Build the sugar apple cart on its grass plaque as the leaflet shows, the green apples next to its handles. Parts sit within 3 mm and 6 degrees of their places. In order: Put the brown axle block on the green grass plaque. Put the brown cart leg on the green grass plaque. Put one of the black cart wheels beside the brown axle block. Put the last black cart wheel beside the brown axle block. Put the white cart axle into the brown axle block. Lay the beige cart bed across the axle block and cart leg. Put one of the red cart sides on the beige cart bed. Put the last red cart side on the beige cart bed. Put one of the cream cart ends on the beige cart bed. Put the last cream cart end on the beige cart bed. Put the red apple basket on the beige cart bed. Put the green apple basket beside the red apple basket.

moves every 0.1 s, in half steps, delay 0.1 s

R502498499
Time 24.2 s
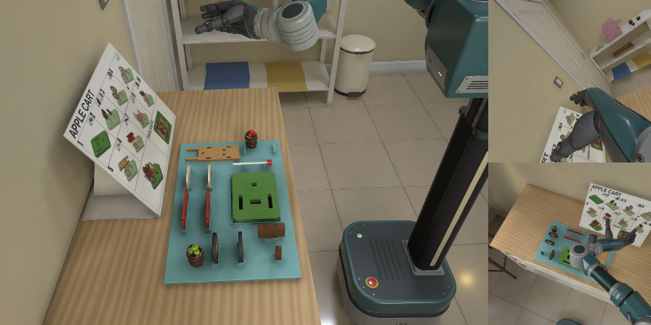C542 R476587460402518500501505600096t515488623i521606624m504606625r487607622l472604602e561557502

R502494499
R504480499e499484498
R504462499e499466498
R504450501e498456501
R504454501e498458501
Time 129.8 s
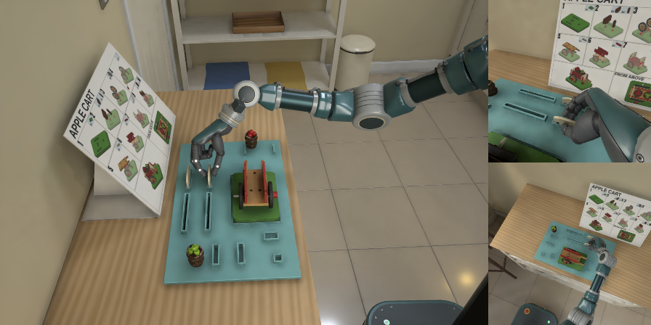C542 R473677435502585447400501498007t515534624i524557625m507554626r490540566l478539559e579646459

Rt500503501i500495500
Rt500504500i500495500m500499499
Rt500502499i500499499m499497498
Rt501506497i499498498m499495497r500501498l501500498
Rt501507497r500500497
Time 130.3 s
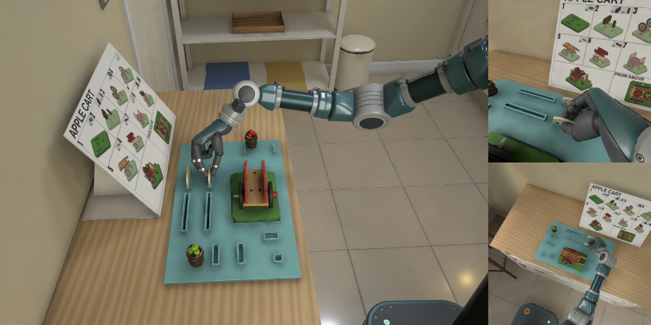C542 R473677435502585447400501498002t515535624i524553625m506552625r490540565l478539559e579646459

Rt501508498i499498499m500494498l501501497
Rr500500497
Rr500500497l500500498
Rr500500497l500500498
Rt500507498r500500497l500500498
R504496499
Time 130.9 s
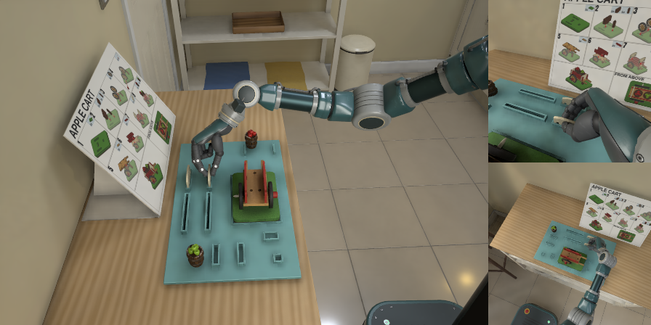C542 R473677435502585447400501498001t515536624i523553625m507552626r490540560l479540555e579646459

R504480499r500501497l500501498
R505462496502502499500
R511448490502512499500
R519448483500524500500r499501499l500501498
R526454478500534500500
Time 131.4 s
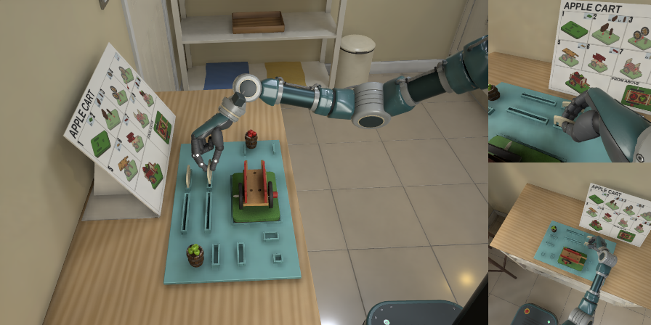C542 R474670434499585447400501503001t515536624i523553625m507551626r490541557l478541552e581647461

R529460475500538500500
R530466470500538500500m499495497r500501499
R528470471500538500500
R529472473500538500500
R529476473499538498500
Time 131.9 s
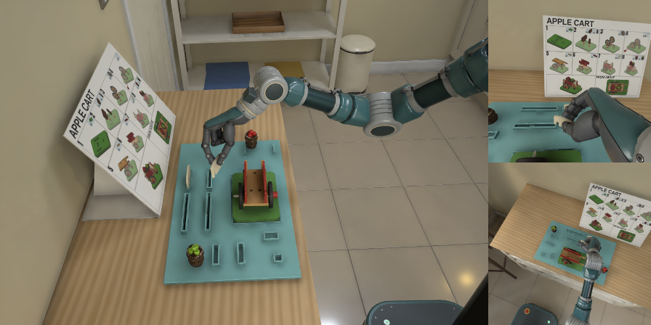C542 R480661428483585450406500533001t515536624i523553625m507551625r490542556l478542551e587653460

R527478474499538498500
R527478474500538500500
R527480474500538500500
R527482474500538500500
R526482472500538500500
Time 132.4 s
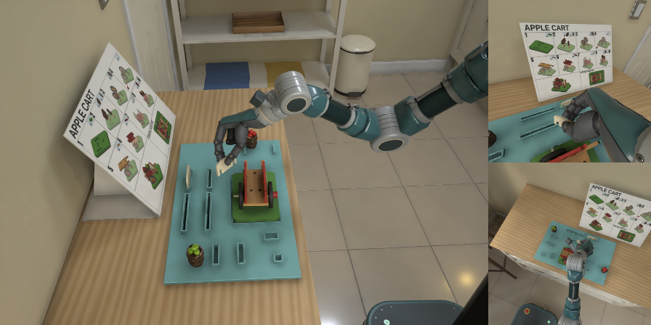C542 R486655423467585458423501563001t515536624i523553625m507551625r490542556l478542551e589658451

R526484472499538498500e488500466
R525484470499538498500e481492481
R526484472502538499500e476486487
R530486470502540499500e474486482
R529486468500538500500e476490468
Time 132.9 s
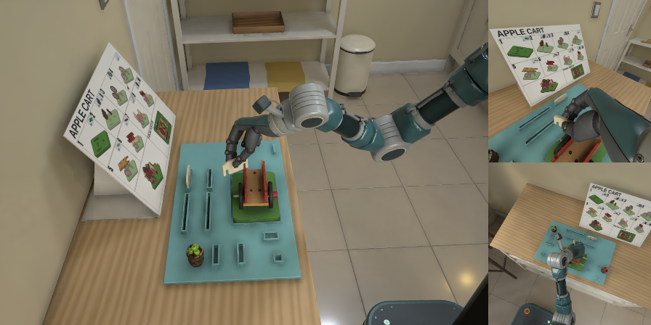C542 R493651416454585474452501588001t515536624i523553625m507551625r490542556l478542551e585658442

R530488466500538500500e480494454
R532490463499538498500
R535498460499538498500t499508498i500498500r500501500e497504425
R537510461500538500500e519516398
R530520470502530499500e527516414
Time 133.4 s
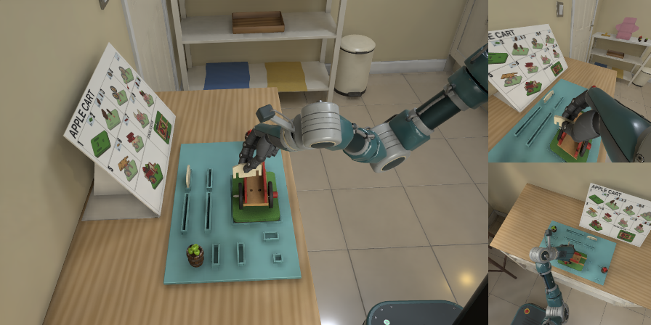C542 R500649408447584490485502599001t515536624i523553625m507551625r490543556l478542551e584659425

R519526481502522499500e520510448
R508522493500512500500e511504477
R503514497500506500500
hold
R503502497
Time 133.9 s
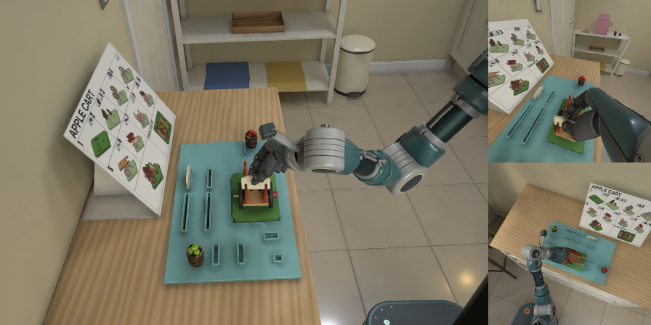C542 R504653405446584499499501600001t515536624i524553625m507551625r490543556l478542551e587660417

hold
hold
hold
R501502497506496500500
R503504497511492500500e497502522
R503506497513492502500
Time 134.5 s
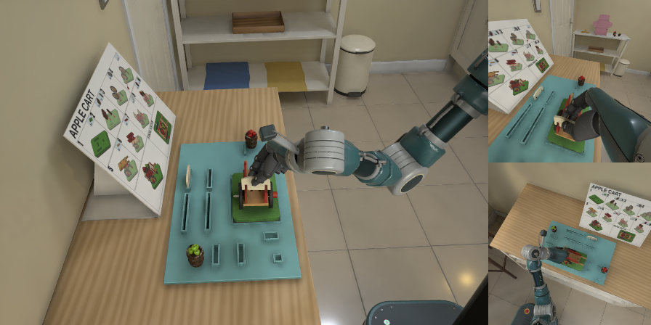C542 R504654405447584500497498600001t515536624i524553625m507551625r490543556l478542551e587661419

R502504499511492500500
R501504497506494500500
R503502497504496501500
R503500497
hold
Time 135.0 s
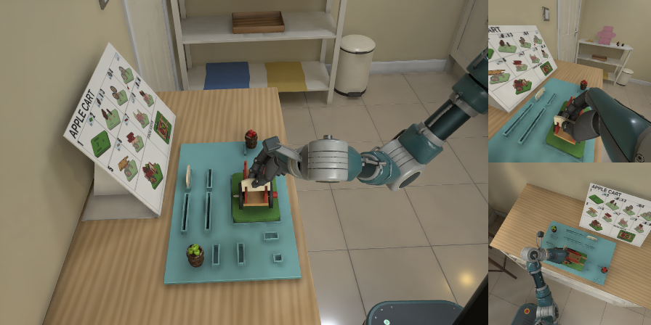C542 R504655405446584503492491599001t515536624i524553625m507551625r490543556l478542551e588661422

hold
hold
R502500499501500502500
R504504499
R503508497
R501508497t499508497m499496498
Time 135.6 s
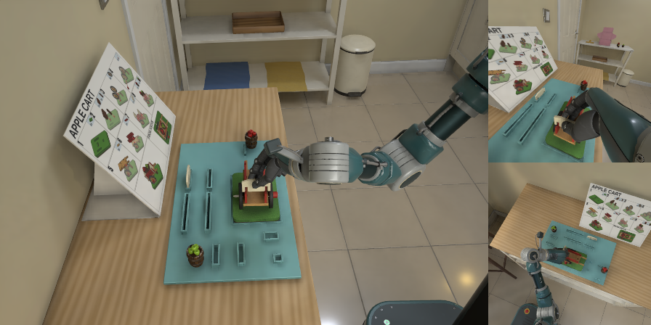C542 R504656405445584503492491599001t515536624i524553625m507551625r490543556l478542551e588661422

R501508497
R502510499
R504510499
R504510499
R501508497
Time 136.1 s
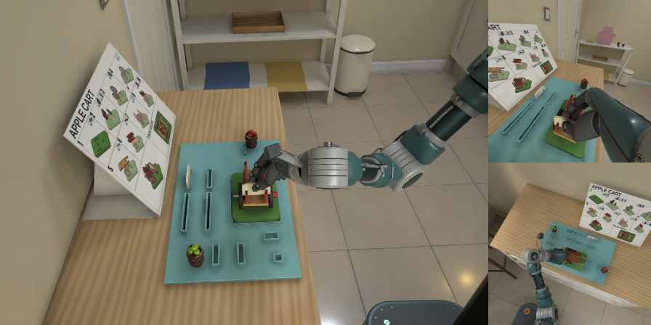C542 R504659405445584503492491599001t515536624i524553626m506552625r490543556l478542551e590662422

R501510497
R501510497
R504510499
R502508499
R502508499
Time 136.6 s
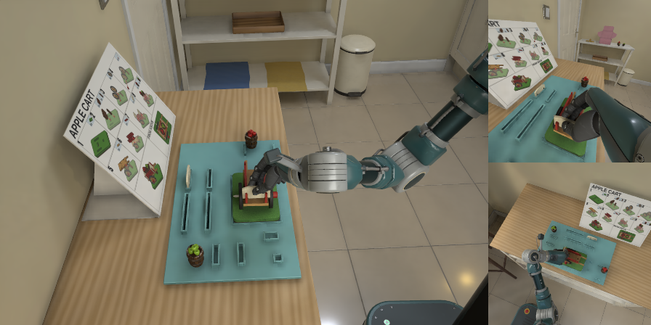C542 R504662405445584503492491599001t515536624i524553626m506552625r490543556l478542551e591663422

R501510497
R503508497
hold
hold
hold
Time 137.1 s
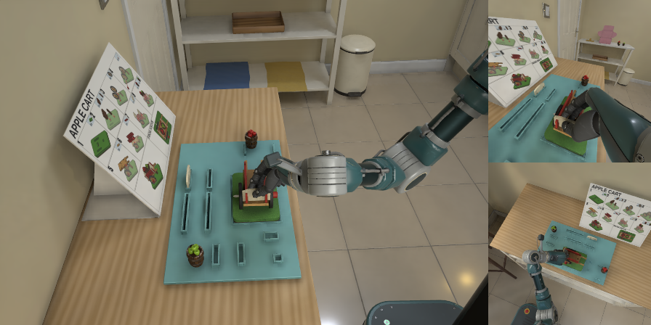C542 R504663405445584503492491599001t515536624i524553626m506552625r490543556l478542551e592664422

Rt499504499i500499499m500498499
Rt500499500i500499500m500499500
Ri500501500m500501500
Rt500498500i500502500m500502500
Rt500498500i500503500m500503500
Rt500497500i500504500m500503500
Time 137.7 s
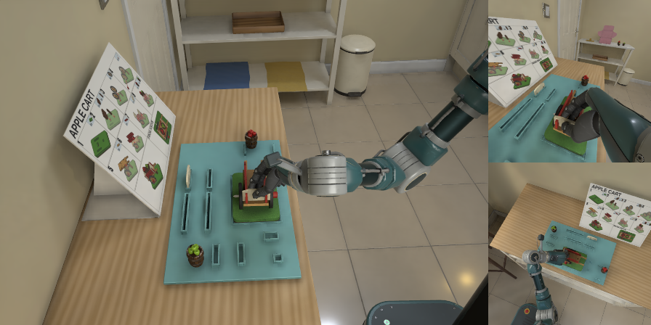C542 R504663405445584503492491599005t515534624i524555625m506553626r490543556l478542551e592664422

Rt500492500i500510500m500512500r500498503l500499503
Rt500489500i500513500m500515500r500497504
Rt500492500r500498506l501498506
Rt500497500l500499504
Rl500500503
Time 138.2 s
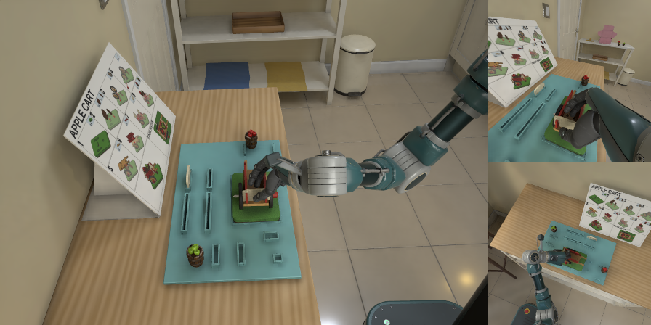C542 R504663405445584503492491599031t515524624i524569625m506569626r490540562l478540556e592664422

Rr500500502l500500502
R502490499r500500502
R502474499r500500502
R493464505500494500500r500500502l501500501e481488511
R479464514500484500500r500500502
R467474527500474500500l500500501
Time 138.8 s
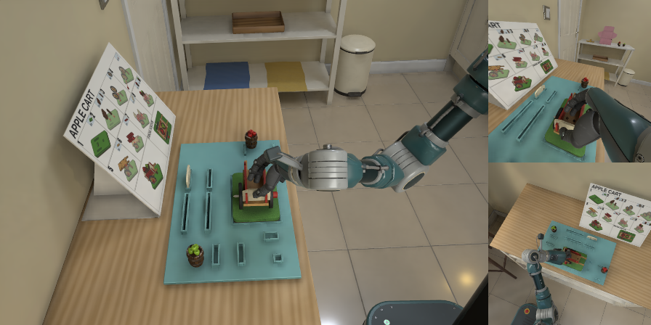C542 R503659405445584502491491599030t515524624i524569625m506570626r490540565l478540558e590662423

R458488532497466499500l500499501
R457498534497462499500
R460502531498462501500e500494566
R463506528498462501500e499490570
R465506527497462499500e500488566
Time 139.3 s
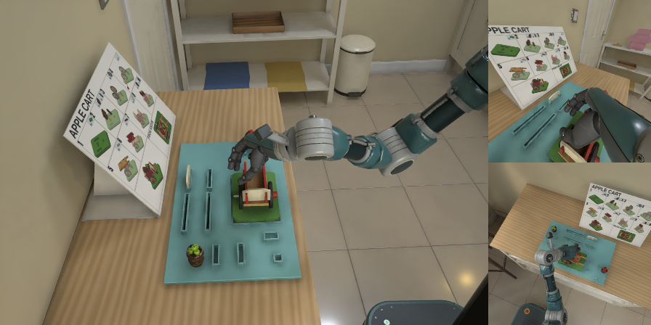C542 R493657412448584486463493592030t515524624i524569625m506570626r490540566l479539560e588661435

R467508527497462499500e503490556
R468508524497462499500e502488554
R470508523497462499500
R470508523497462499500
R468510524497462499500
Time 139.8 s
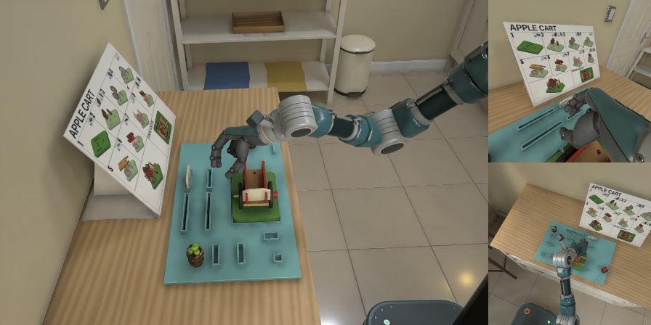C542 R483659419459585466431495573030t515524624i524569625m506570626r490540566l479539560e587657452

R468510522497462499500
R468510522499462498500
R468512522499462498500
R468512522499462498500
R466514523499462498500
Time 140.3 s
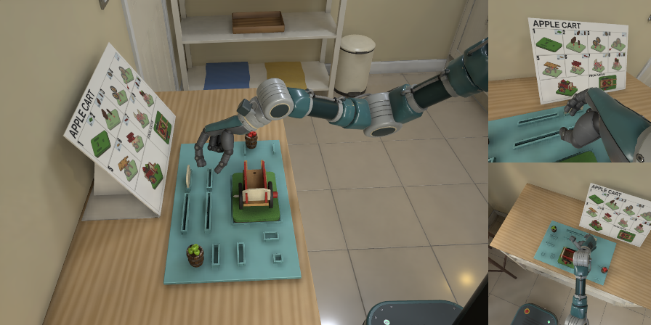C542 R475662425474585454411498545030t515524624i524569625m506570626r490540566l479539560e584650461

R464514523499462498500
R463516526499462498500
R461520527499464498500
R457526528499464498500
R461526522500468500500
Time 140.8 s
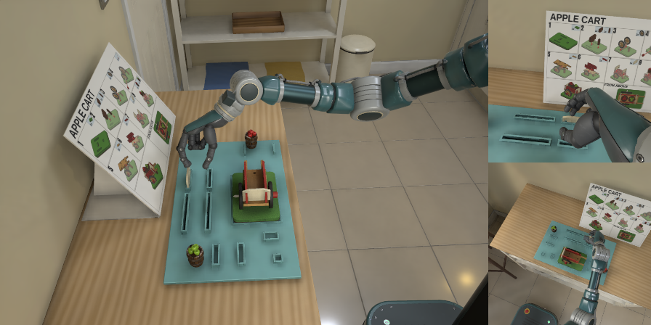C542 R465667431493585447401500513030t515524624i524569625m506570626r490540566l479539560e573638461

R473522514501478502500
R487518507501488502500
R494510502500494500500
R500504500500496500500
hold
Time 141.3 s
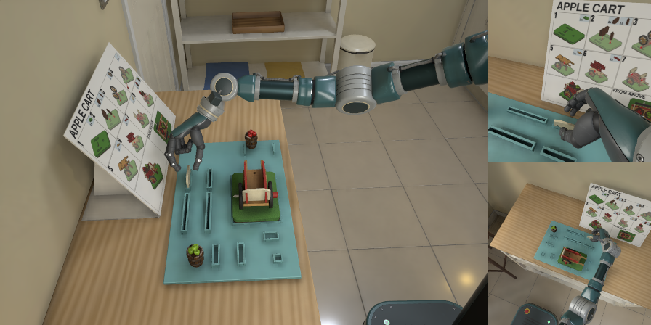C542 R459672435502584446400501498030t515524624i524569625m506570626r490540566l479539560e565630456

R504500499
hold
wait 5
R506496498
hold
hold
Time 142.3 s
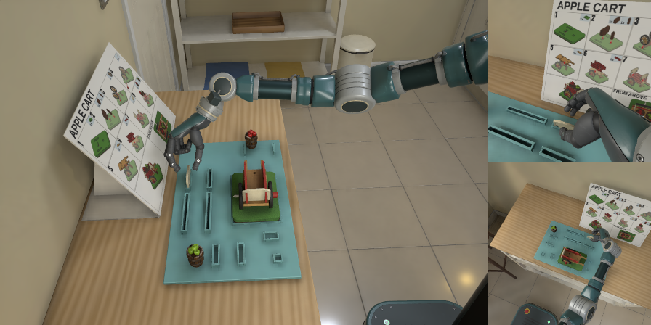C542 R459672435502584447400500497030t515524624i524569625m506570626r490540566l479539560e565630456

hold
R502510495t500504500i500495500m500494499
R504520492
R504524492t500504500i500494500m500494500
R504518494t500504500i500494500m500495500
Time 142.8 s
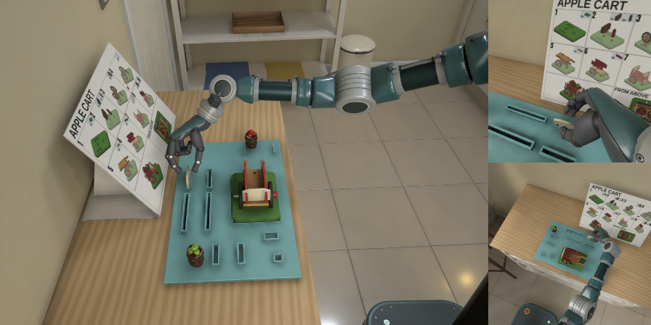C542 R460675434502584447400500497023t515528624i524565626m506565625r490540566l479539560e565631455

Ri500494500m500495500
Rt500503500i500494500m500495500
R504498499t500504500i500494500m500495500
Rt500504500i500494500m500495500
Rt500504500i500494500m500495500
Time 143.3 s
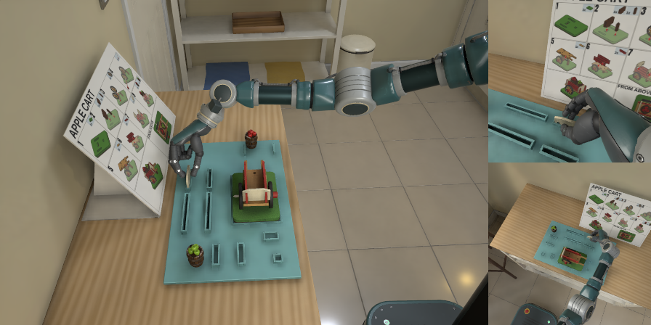C542 R460677434502584447400500497010t515532624i524556626m506557625r490540566l479539560e565631455

Rt500504500i500495500m500495500
Rt500504500m500495500
Rt500501500i499497499m500499500
Rt500506498i498496498m499498498r500500499l500500499
Rt501509497i498495498m499497497r500500497l501500497
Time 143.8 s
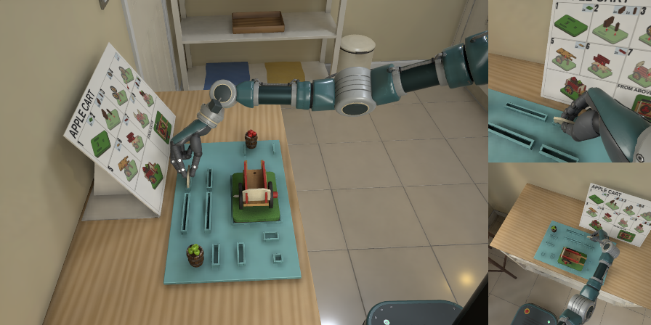C542 R460677434502584446400500497003t515535625i524552626m507553626r490540566l479539560e565631455

R505496496i499496498
R505480496t501509497i499494498m500495498r500500497l501501497
R506462498502504499500r500500497l501501497
R518452498502514499500r500500497
R534454494500524500500r500500497l500500498
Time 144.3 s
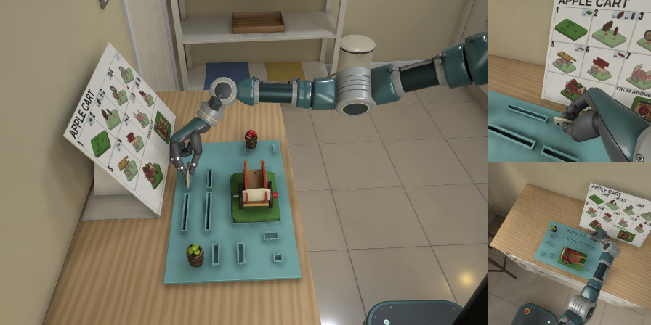C542 R460672434501585447400501499001t515536624i524551626m506552625r490540562l479540555e568633458

R544462493500532500500r500500497l500500498e555540548
R543468491500538500500
R541474490500538500500r500501497l500501498
R539476490497538499500
R537478491497538499500
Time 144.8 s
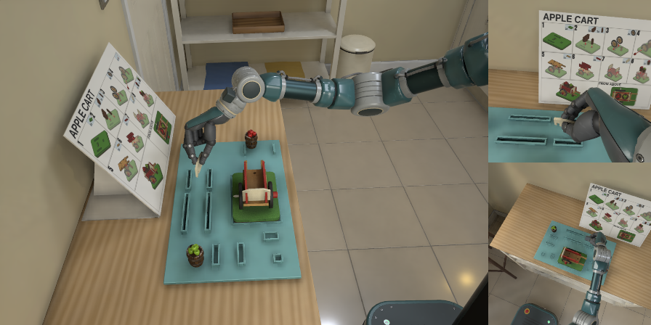C542 R469664433486585449404500526001t515536624i524551626m506552625r490540558l479540553e579642467

R537480491500538500500
R535482492500538500500m500496498r499501499l500501499
R535482492499538498500
R533484492499538498500
R533484491500540500500r500502499
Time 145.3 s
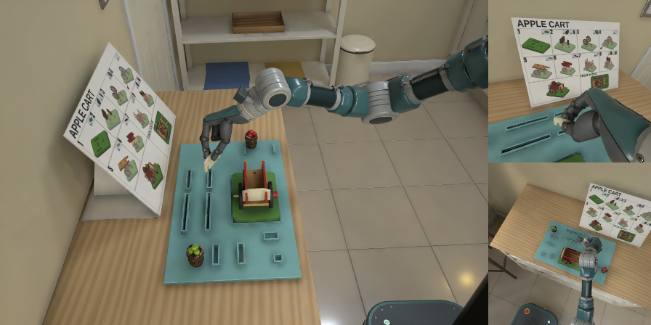C542 R478659432468585457420501560001t515536624i524551626m507552625r490542556l478542551e586649465

R535486490500540500500
R535484490499538498500
R535486490499538498500
R534486488499538498500
R536488489501538497500e489506470
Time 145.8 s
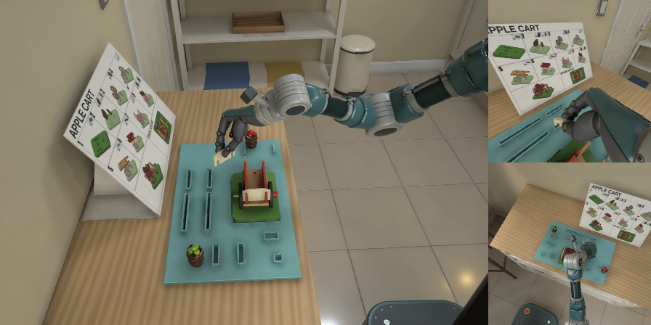C542 R486655431455584470446501584001t515536624i524551626m507552625r490543556l478542551e586654458

R536486489502538499500e489504470
R538486489500538500500e489504468
R542490487499538498500
R546492486501538497500
R548496487501538497500
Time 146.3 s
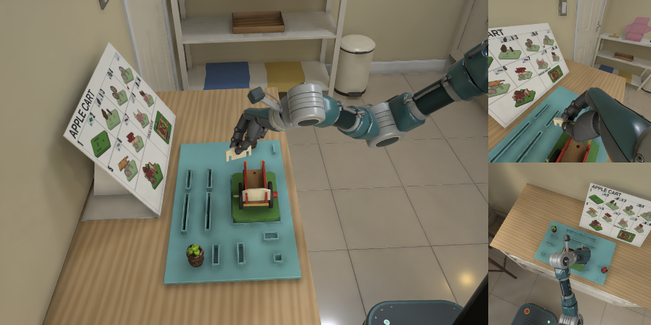C542 R494652429448584485474501597001t515536624i524551626m507552625r490543556l478542551e585655451

R540506488499530498500e501512461
R528514490499522498500e513522453
R517516494501512497500e512520457
R511510494501506497500e508512474
hold
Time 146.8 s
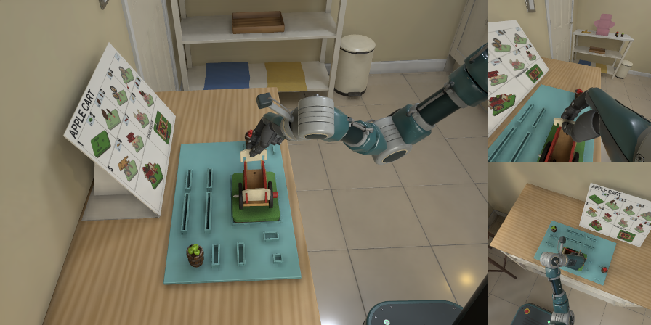C542 R503654428447585498499501600001t515536624i524551626m507552625r490543556l478542551e587660440

R503500497500502500500
hold
R501500497
hold
hold
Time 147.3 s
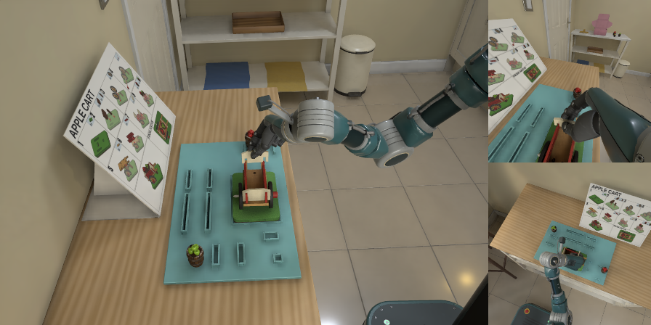C542 R503654428447585499500502600001t515536624i524551626m507552625r490543556l478542551e587660440

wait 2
R502502499501504502500
R502506499501510502500t502510497i499496498m499496498e502504482
R501506497
R501502497500506500500
R502500499
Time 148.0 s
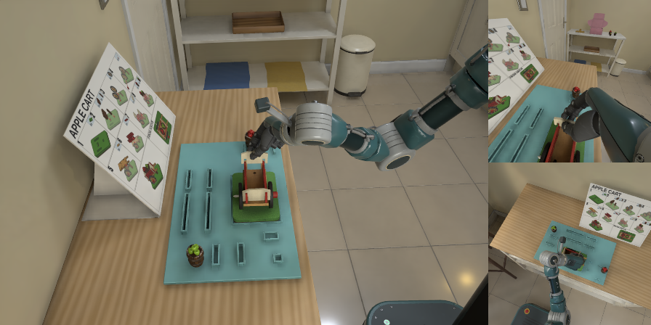C542 R503655428446584501504501600001t515536624i524551625m506552625r490543556l478542551e587660437

hold
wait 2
R501500497500498500500
R501500497501494497500
R501502497503494497500
R503506497
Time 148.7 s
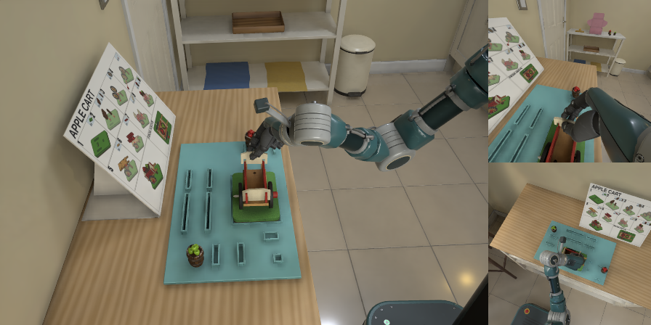C542 R503655428447585501503501600001t515536624i524551625m506552625r490543556l478542551e587660438

R503510497
R504510499
R502508499
R502508499
R501510497
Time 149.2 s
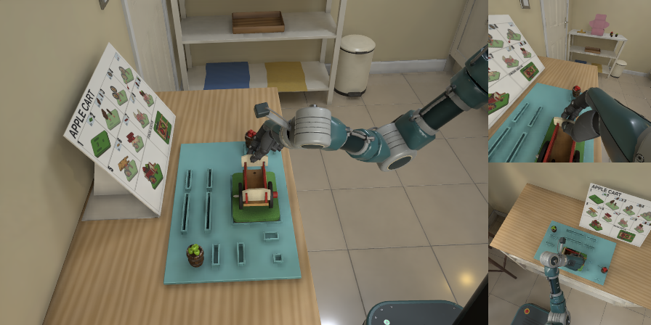C542 R503658428448585501503500600001t515536624i524551625m506552625r490543556l478542551e588661438

R501510497500498500500
R501510497
R504508499
R503510497
R501508497
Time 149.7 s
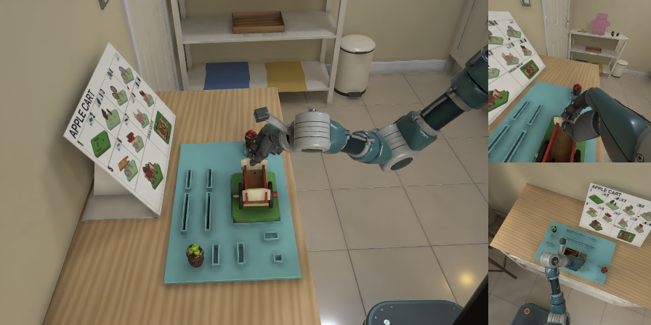C542 R503661428448585501502500600001t516536624i524551625m506552625r490543556l478542551e590662438

R501510497
R502508499
R504506499
hold
R501500497
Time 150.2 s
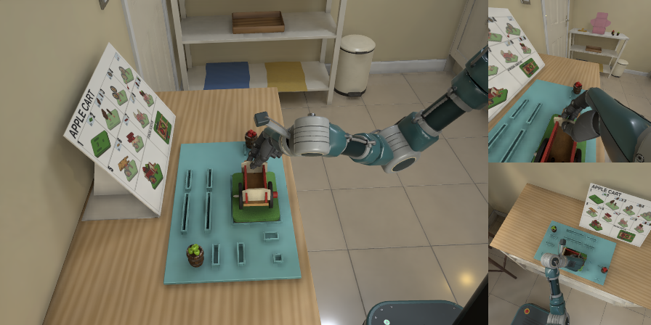C542 R503663428448585501502500600001t516536624i524551625m506552625r490543556l478542551e591663438

hold
hold
hold
Rt501507498i499496499m500497499
Rt500502500i500499500m500499500
Rt500499500i500501500m500501500
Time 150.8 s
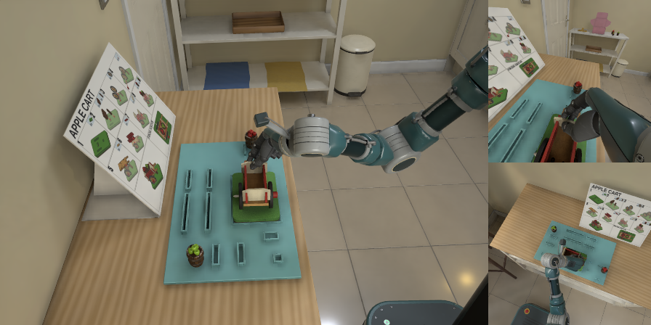C542 R503663428448585501502500600001t516536624i524552626m506553625r490543556l478542551e591663438

Rt500499500
Rt500498500i500502500m500502500
Rt500498500i500503500m500503500
Rt500494500i500507500m500507500r500499501l500499501
Rt500494500i500511500m500510500r500499502
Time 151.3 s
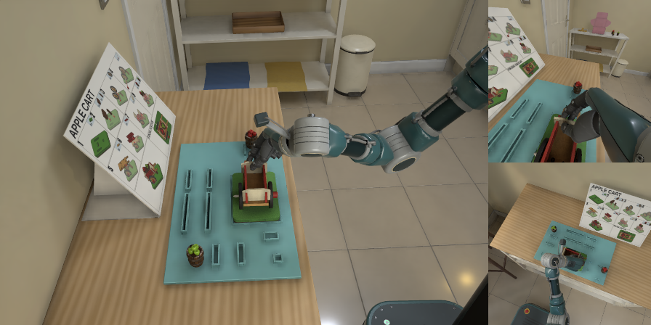C542 R503663428448585501502500600006t515533624i524554626m506555626r490543556l478542551e591663438

Rt500496500r500498506l500499504
Rt500499500i499505500r500499504l500499504
Rt500501500r500498507l501499506
Rr500499505
R504496499l501499504
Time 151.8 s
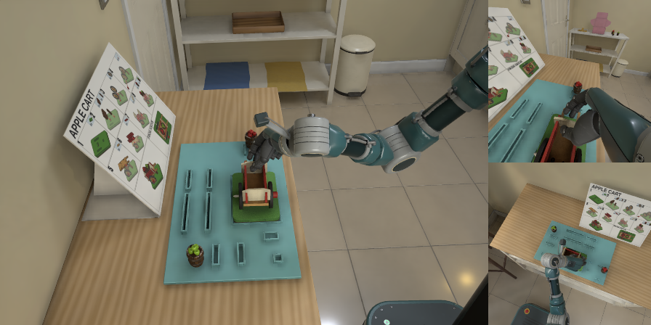C542 R503663428448585501502500600021t515529624i524564626m506565626r490540563l478540557e591663438

R504482499r500500502l500500502
R501470497l500500501
R501474497
hold
hold
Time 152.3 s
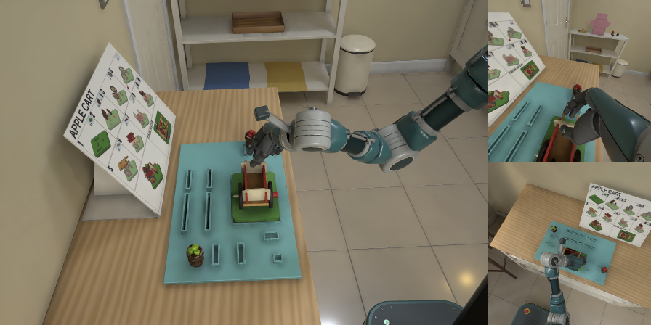C542 R503659428448585500502500600020t515529624i523564626m506565626r490540566l479539559e589662437

hold
hold
hold
R501500497
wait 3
Rt500499500i500502500m500499499
Rt499490502i499512502m499492494
Rt499476502i497527502m499481477
Rt500466500i496534499m499480461
